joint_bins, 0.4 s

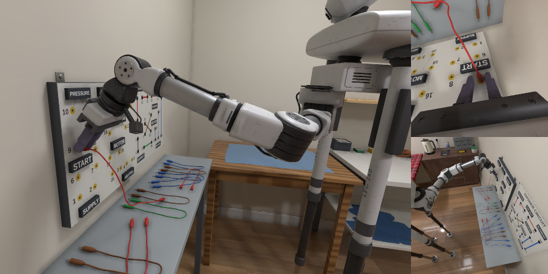R joints -61 88 70 77 -78 -73 -7, 914 234 1076, 59 -7 -81, 12 99 1, 26. Torso joints 664. Base. Camera 618 771 1247, 0 -97 -24, -100 -1 6

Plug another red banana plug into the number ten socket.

110 136 123 150 115 120 124 61 125 128 128 128
